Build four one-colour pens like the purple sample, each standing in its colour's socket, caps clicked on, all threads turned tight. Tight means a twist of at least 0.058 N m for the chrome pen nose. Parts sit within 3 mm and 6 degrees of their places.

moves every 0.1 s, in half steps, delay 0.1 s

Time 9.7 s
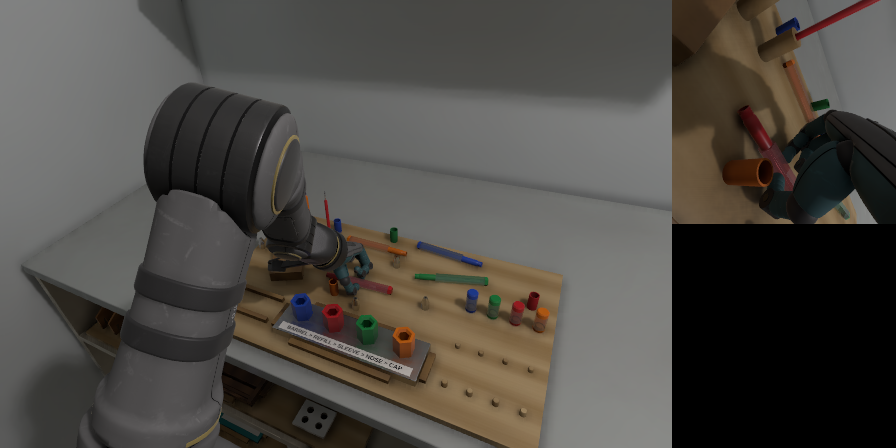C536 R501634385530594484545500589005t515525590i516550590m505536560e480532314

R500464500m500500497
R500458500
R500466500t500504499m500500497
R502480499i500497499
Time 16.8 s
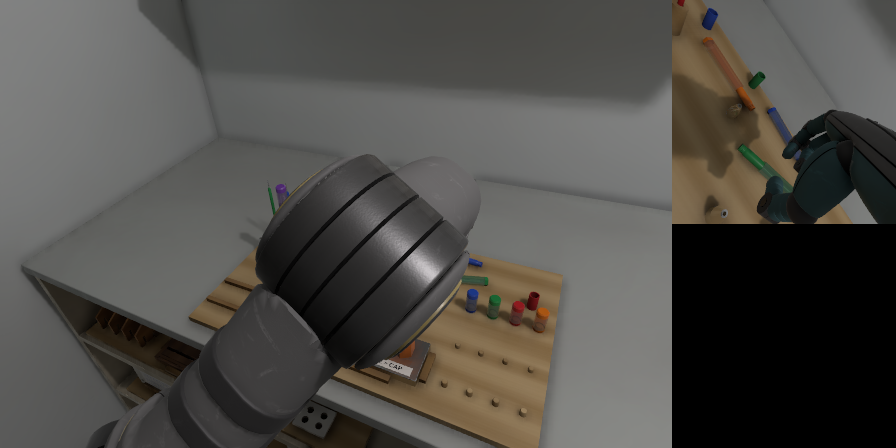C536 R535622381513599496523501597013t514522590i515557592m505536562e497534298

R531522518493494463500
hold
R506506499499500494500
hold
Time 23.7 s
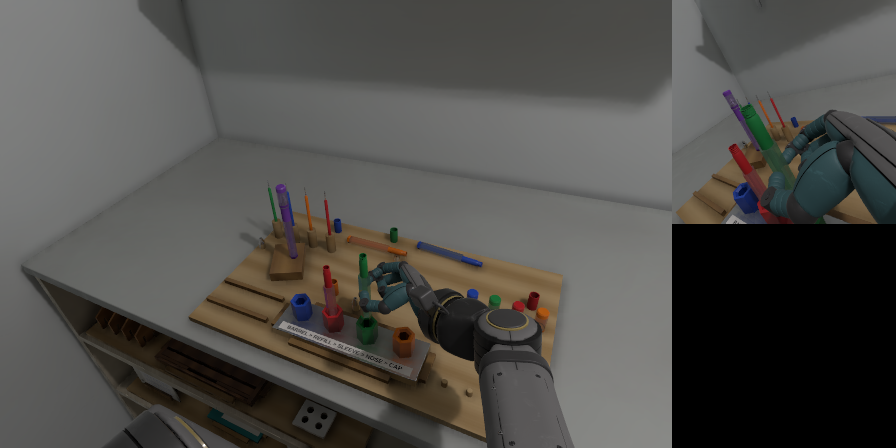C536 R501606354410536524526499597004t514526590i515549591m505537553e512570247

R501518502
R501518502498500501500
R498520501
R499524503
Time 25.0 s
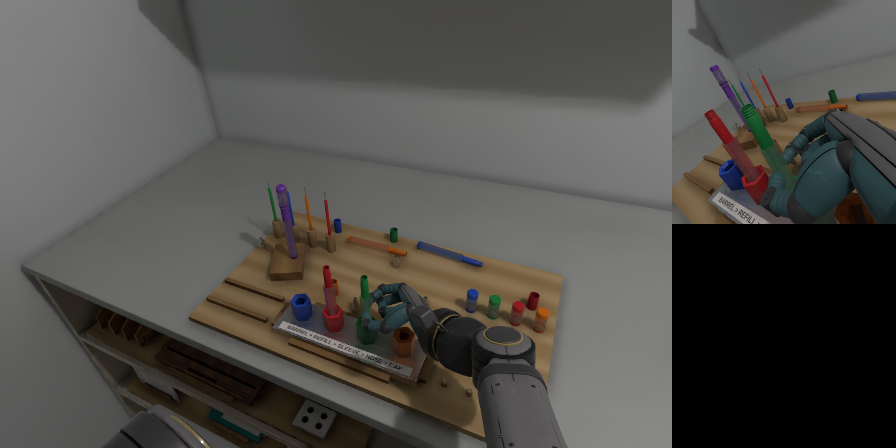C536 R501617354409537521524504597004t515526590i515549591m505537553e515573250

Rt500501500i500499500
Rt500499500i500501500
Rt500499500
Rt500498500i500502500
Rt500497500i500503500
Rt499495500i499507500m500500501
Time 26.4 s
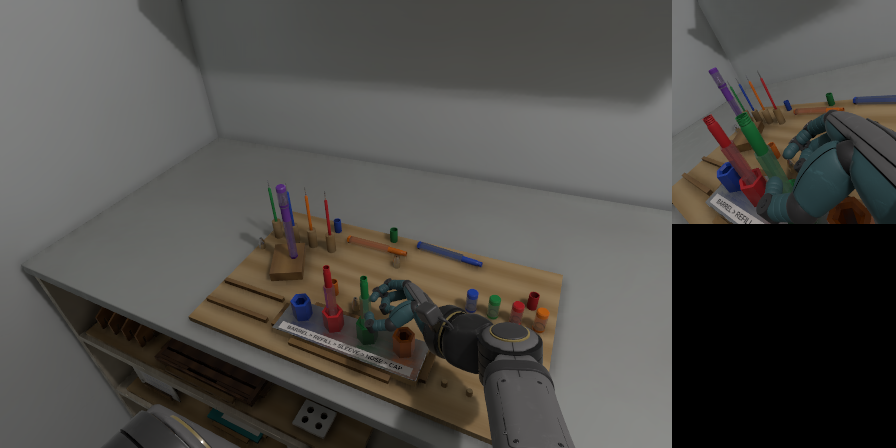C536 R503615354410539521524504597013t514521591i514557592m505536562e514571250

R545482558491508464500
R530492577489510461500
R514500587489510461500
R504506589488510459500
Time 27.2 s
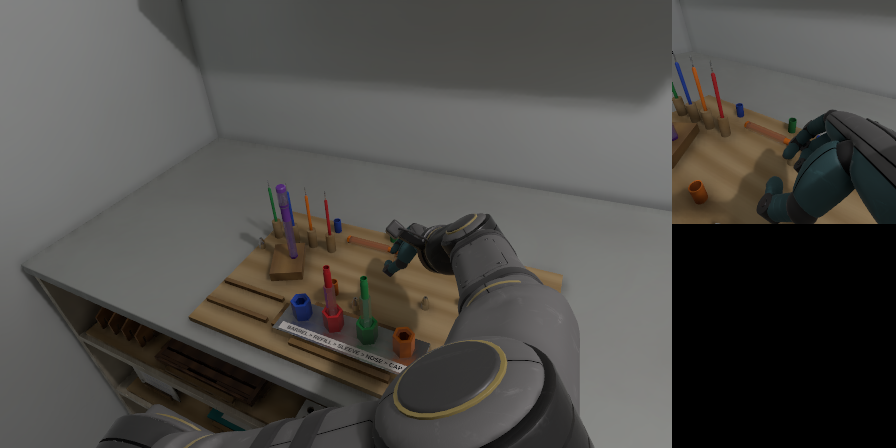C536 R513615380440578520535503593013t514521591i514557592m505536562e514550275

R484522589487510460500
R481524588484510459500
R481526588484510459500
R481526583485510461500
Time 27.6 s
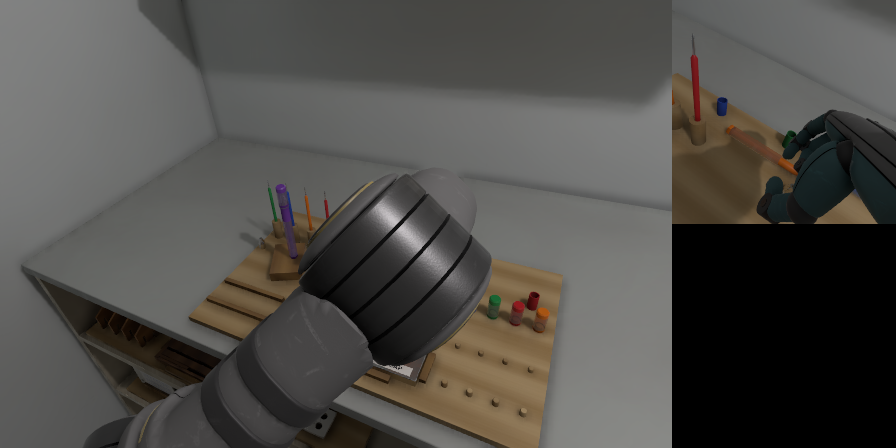C536 R510619396463592515541502591013t514521591i514557592m505536562e504540297

R485526568487510466500
R487526551488508472500
R494518528493506481500
hold
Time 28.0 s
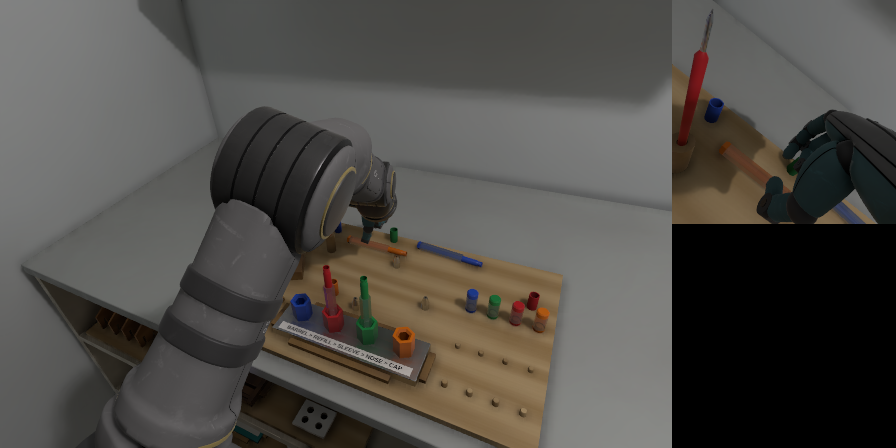C536 R508625410484598508546500589013t514521591i514557592m505536562e487538317

hold
hold
hold
hold
hold
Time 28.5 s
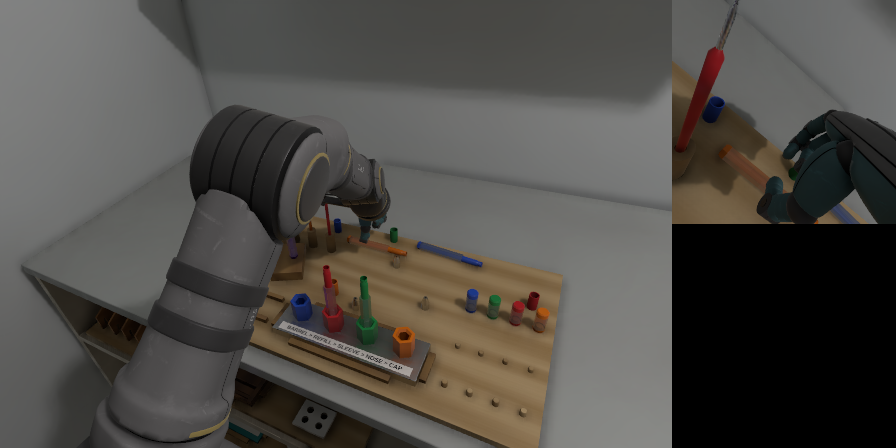C536 R508626411489599507548500588013t514521591i514557592m505536562e484538320

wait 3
R501518497499498503500
R502536495499496503500
R503546496
R503542496
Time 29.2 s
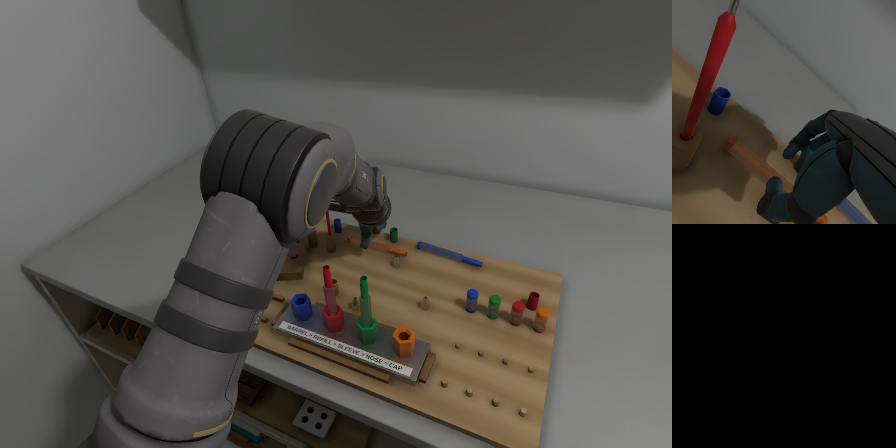C536 R508630410487599506546500589013t514521591i514557592m505536562e485539320

R502528499
hold
R500502500
hold
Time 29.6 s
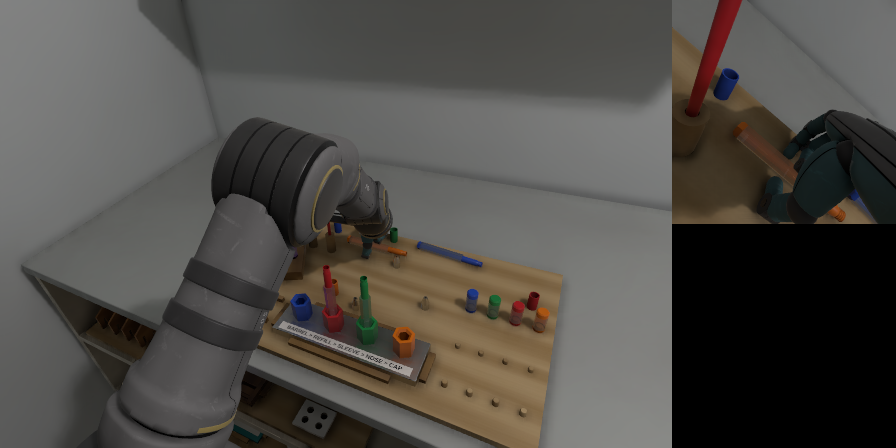C536 R508635410487599506546501589013t514521591i514557592m505536562e486542322

hold
Rt500503500i500497500
Rt500505500i500495500
hold
Ri501495500
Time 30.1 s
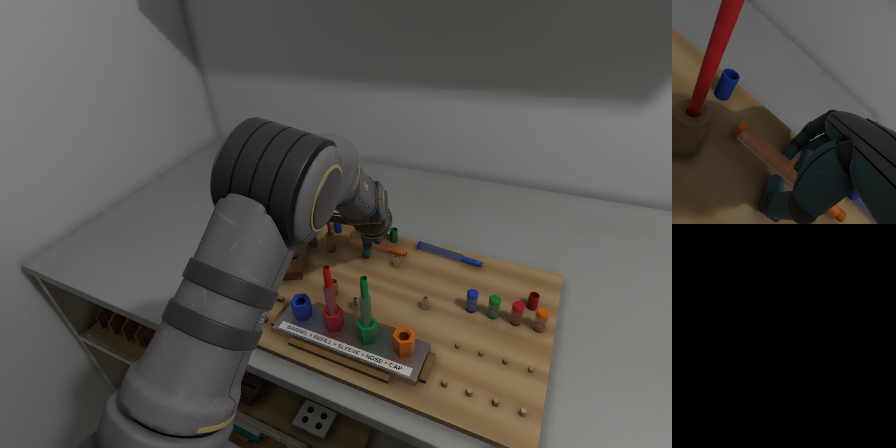C536 R508635410487599506546500589008t514524591i514554592m505536562e486542322

Ri501495500
Rt500501500i500499500
Rt500499499i500498499
Rt500502498i500497498m500500498
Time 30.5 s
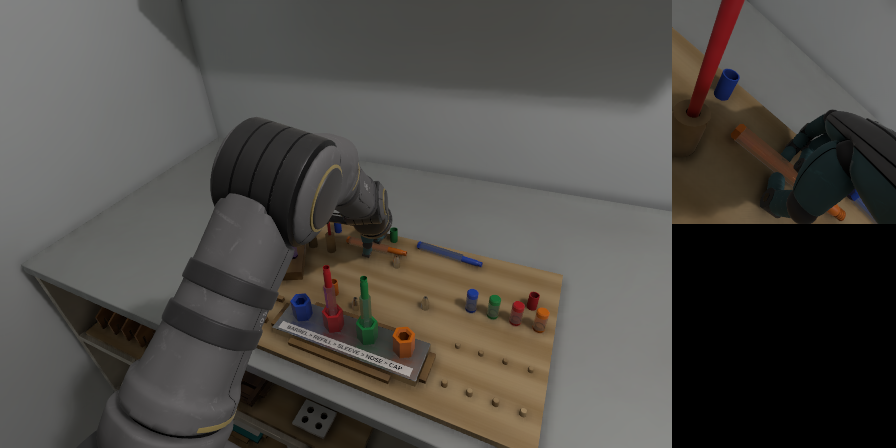C536 R508635410487599506546500589006t514526591i515552592m505536562e486542322

R502496499m500500497
R502484499t501504498i501495498
R500468500t501504499m500500497
R500460500m500500497
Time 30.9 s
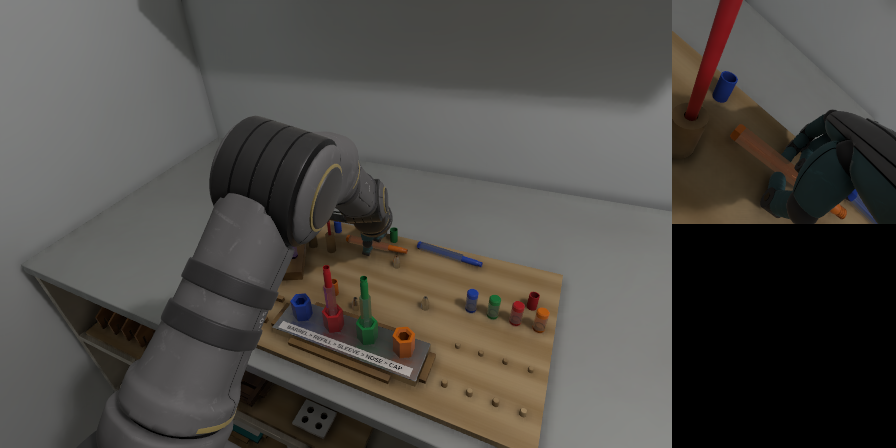C536 R508633410487599506546500589005t514526590i515550591m505536559e486542322

R500460500
R502472499m500500497
Rt501505498
hold
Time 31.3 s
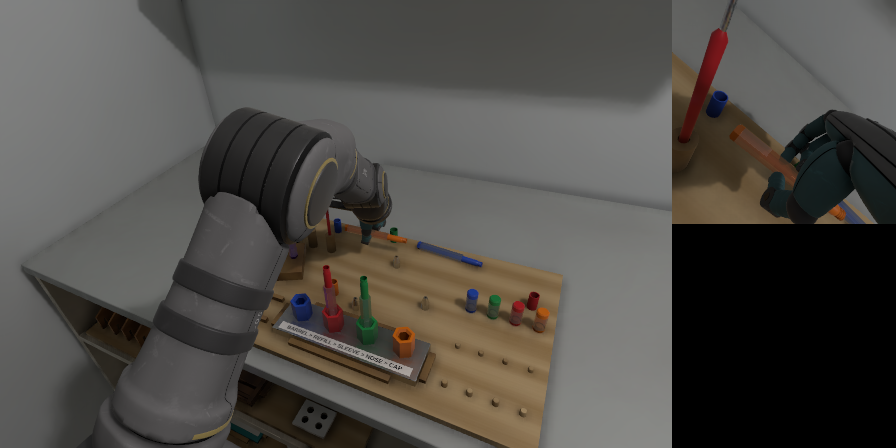C536 R508627410487599506546500589004t515526590i515549591m505536555e486539319

hold
R513488494493510490500m500501499
R524474486487522478500
R528460466478536464500e403472517
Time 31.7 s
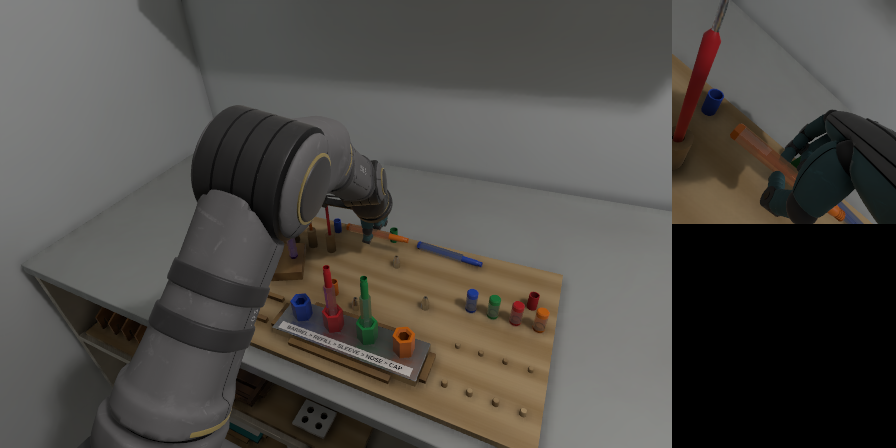C536 R510625409493600503551501586004t515526590i515549591m505537554e480537321

R528452444470544457500
R524452428463550453500
R519456421460552455500
R512464416454552458500
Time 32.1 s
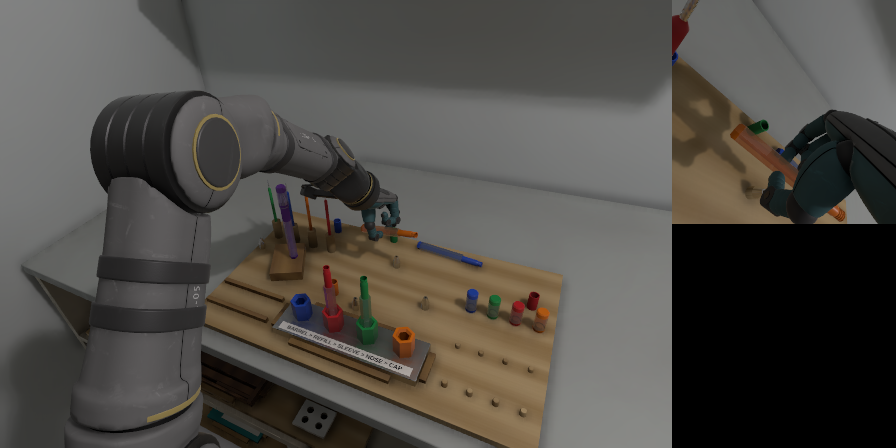C536 R514618398515597483572501570004t515526590i515549591m505537554e467533322

R508468413450552462500
R505472412447552466500
R503474411445552470500
R503478411441552476500
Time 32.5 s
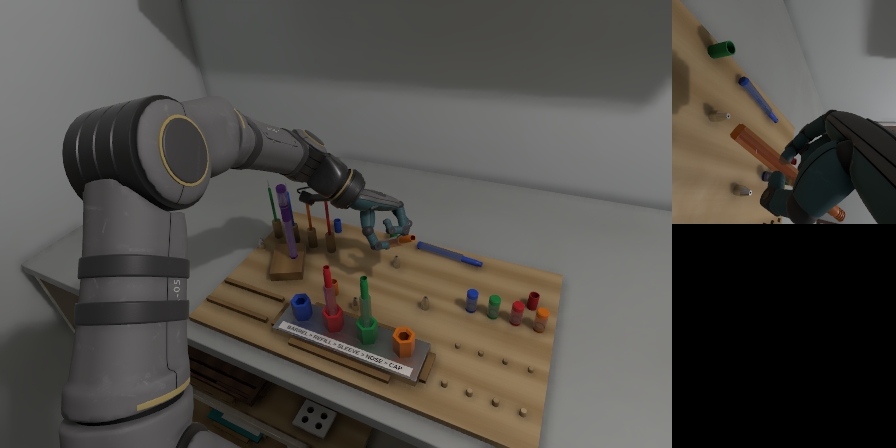C536 R516611379524579443592499539004t515526590i515549591m505537554e458537327

R502482410439552481500
R501486408439552486500
R501488408439552490500
R500492406438552497500
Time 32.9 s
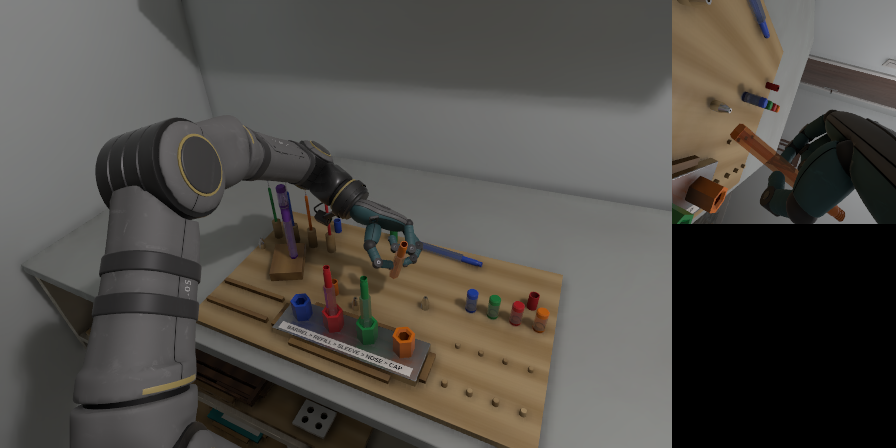C536 R516608363510553416599498511004t515526590i515549591m505537554e458544333

R502496410440550501500
R502502423451542504500
R500508442462532505500
R501508466478518504500
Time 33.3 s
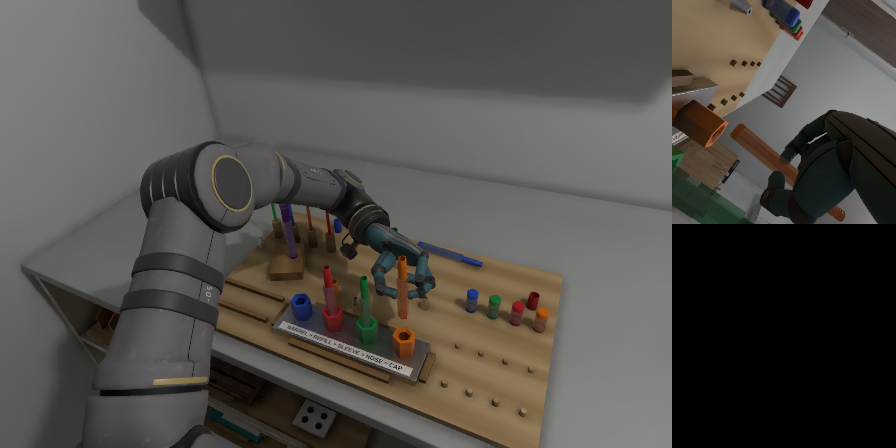C536 R515606347483521404598498482004t515526590i515549591m505537554e463552338

hold
R501500497
R500498500500502500500
hold
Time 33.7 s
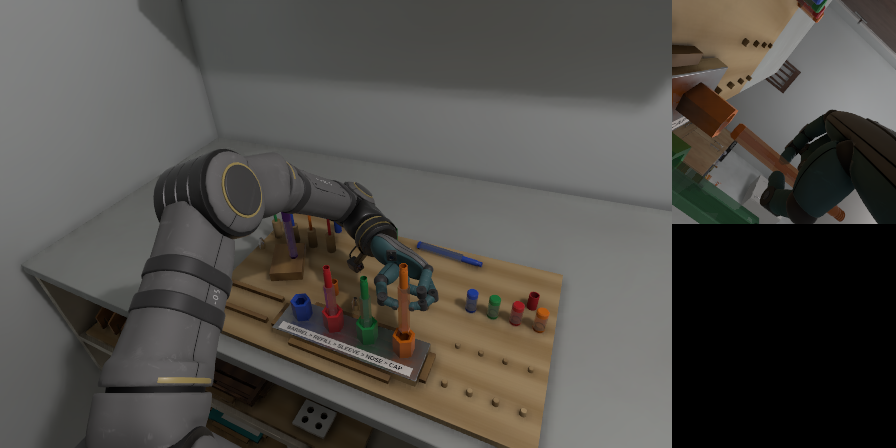C536 R514607344477514404597497476004t515526590i515549591m505537554e465555340

R502500499
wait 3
R504500498
hold
hold
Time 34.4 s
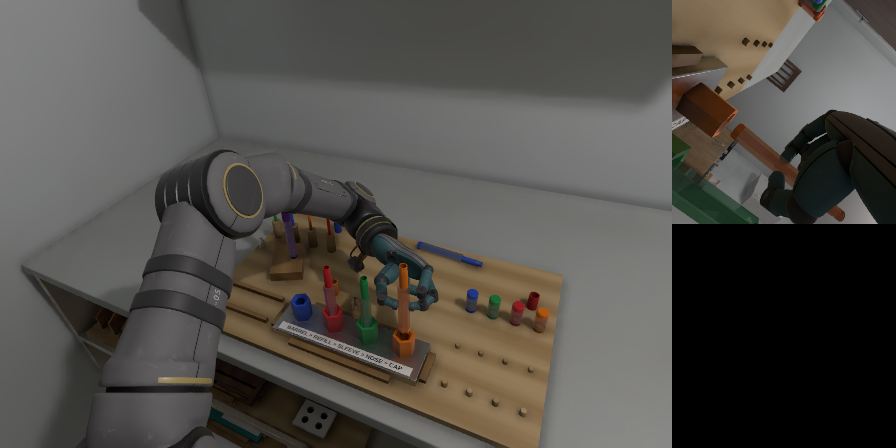C536 R515607344477514404597497476004t515526590i515549591m505537554e465556340

hold
R500506500499500503500
R498512501497500504500
R498516501
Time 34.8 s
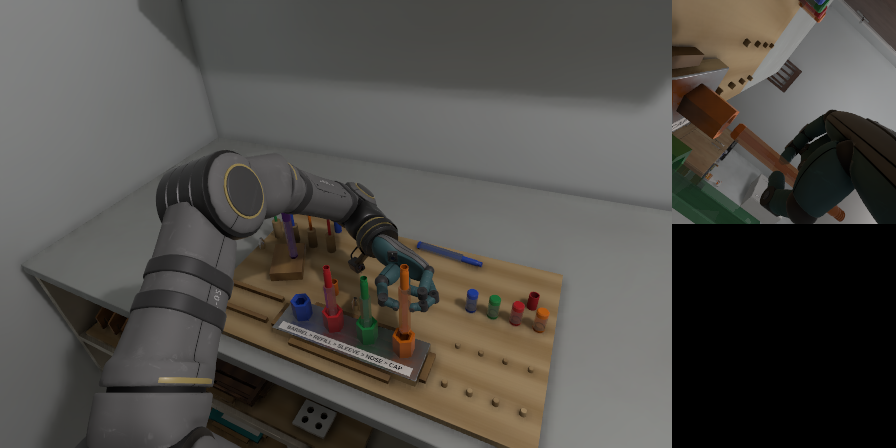C536 R515607344476513404597498476004t515526590i515549591m505537554e465556340

R500516500
R502518499
R502520499
R502524499
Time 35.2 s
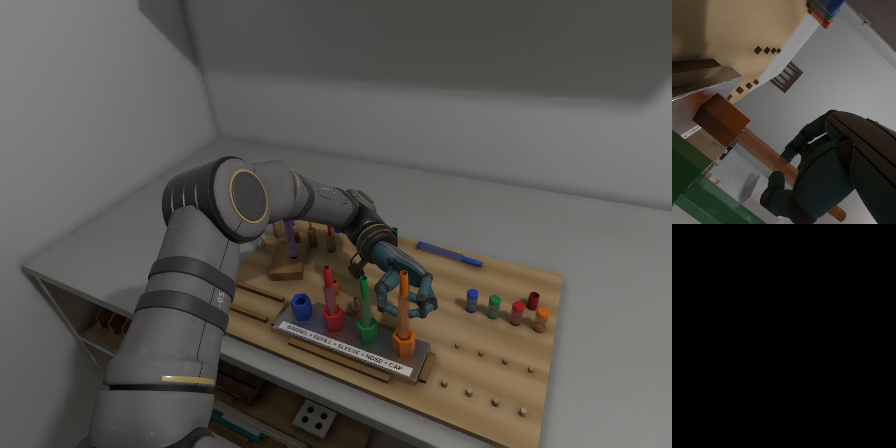C536 R514611344476512404597498476004t515526590i515549591m505537554e465558341

R500526500
R500528500
R499526498
R502516499
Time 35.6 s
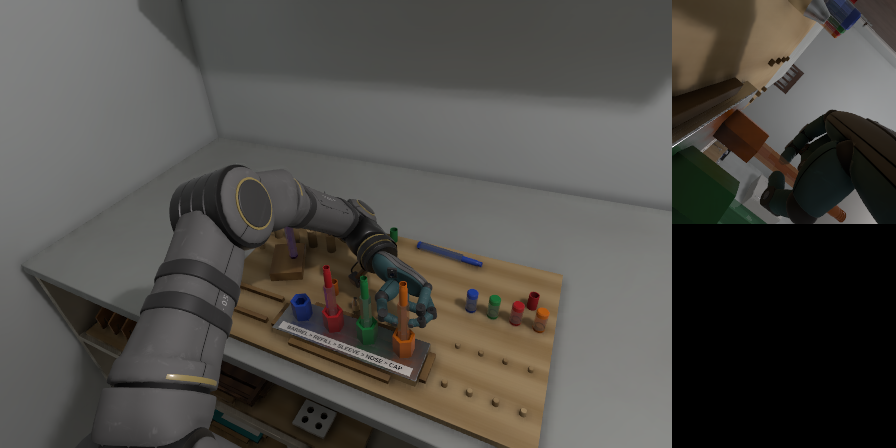C536 R514616344476512404597498476004t515526590i515549591m505537554e466562342

R502506499
hold
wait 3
R500498500
hold
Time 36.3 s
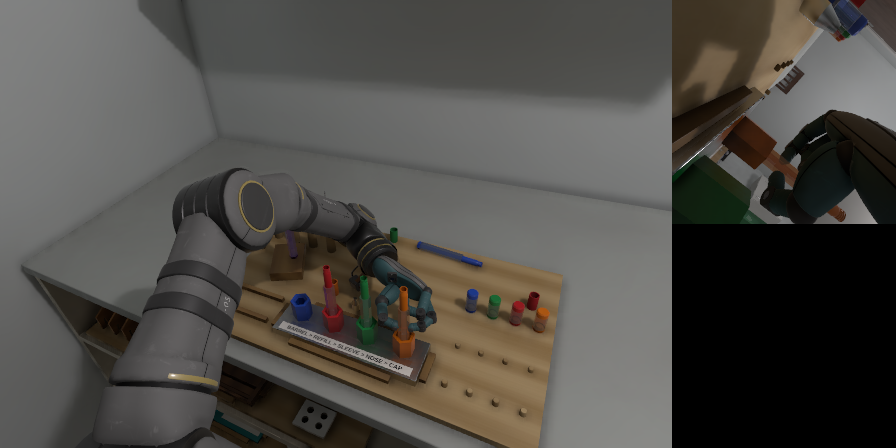C536 R514617344476512404597498476004t515526590i515549591m505537554e466562342

hold
hold
Rt500502499i500498500
Rt499500500i500499500
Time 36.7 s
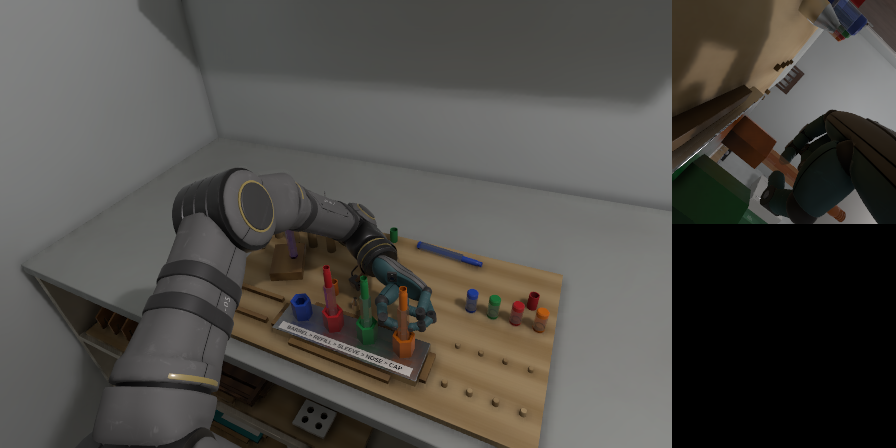C536 R514617344476512404597498476004t515526590i515549591m505537554e466562342

Rt500499500i500501500
Rt500498500i500502500
Rt500497500i500503500
Rt500497500i500503500
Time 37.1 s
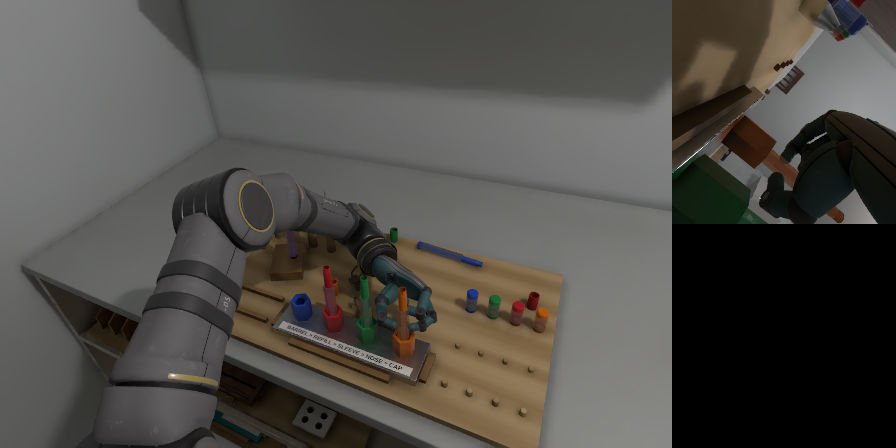C536 R514617344476512404597498476007t515525590i515551591m505537554e466562342

Rt499497500i499505500m500499503
Rm500500505
Rm500500505
Ri500502500m500500505
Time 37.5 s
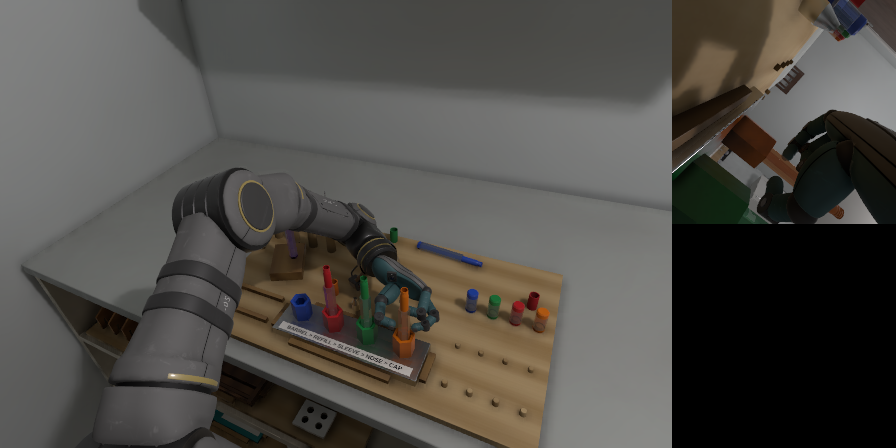C536 R514617344476512404597498476012t514521590i514556591m505537557e466562342

R502494508503500501500i500501500m500500504
R506482521504496500500
R511468539517486498500
R518458554536472496500
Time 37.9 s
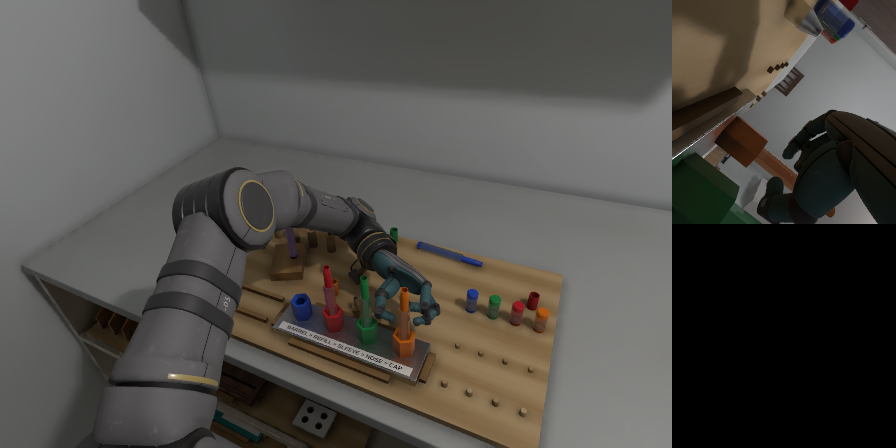C536 R515615347478514404597499478013t514521590i514557592m505537562e466562342

R524458566552460496500
R530468574558452500500
R535480579561450505500
R539490579564450511500
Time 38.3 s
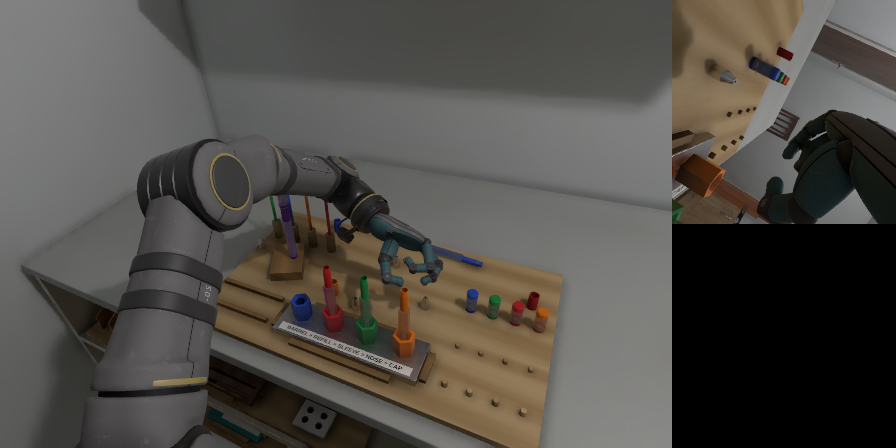C536 R520610360503545411600501503013t514521590i514557592m505537562e463552338

R541498578563452518500
R543506577561452523500
R544514574561452528500
R547520571559452533500
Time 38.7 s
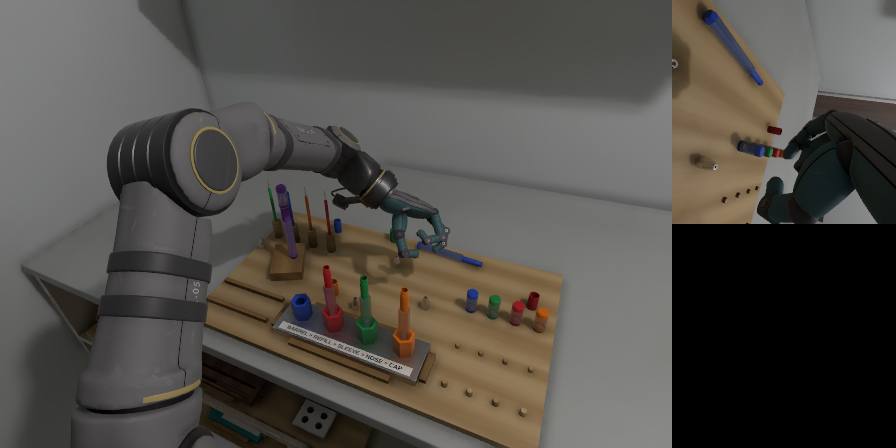C536 R528611376519577439593505535013t514521590i514557592m505537562e464540330

R546524569557452538500
R547530568555454542500
R547536563555454542500
R547544559554456540500
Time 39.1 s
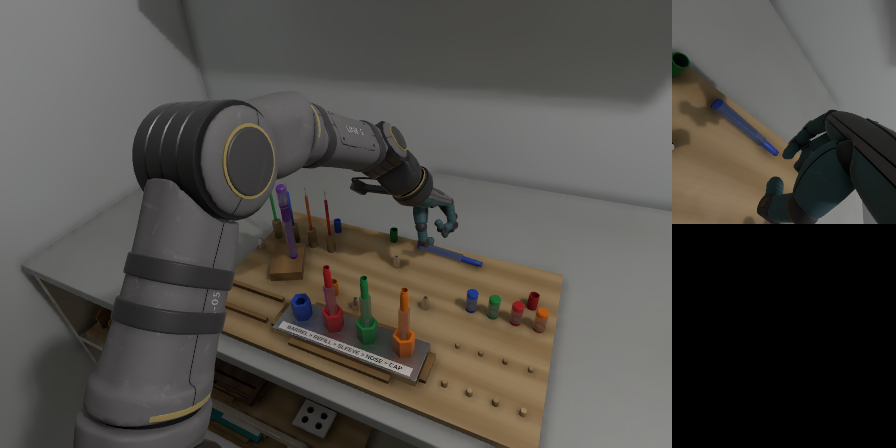C536 R536616390510596475576509564013t514521590i514557592m505537562e473536323

R540546545549460536500
R530542530539468530500
R519530515528480520500
R509516504514490511500
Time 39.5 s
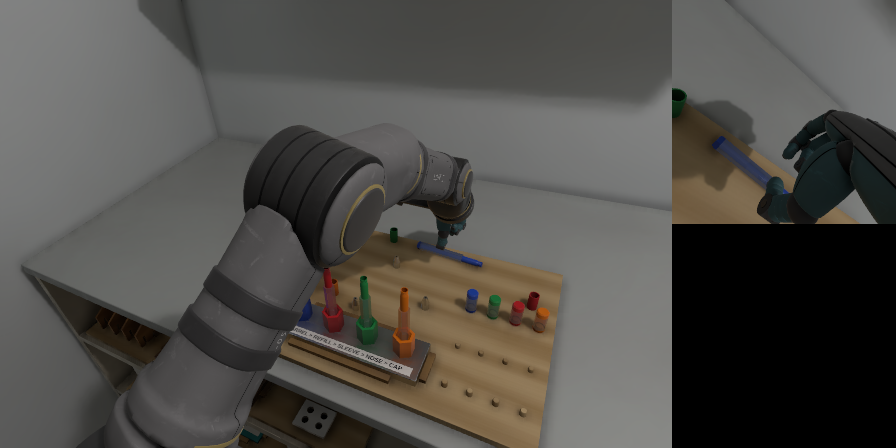C536 R542624399491600503557502582013t514521590i514557592m505537562e494542316

hold
hold
R500502500501500502500
hold
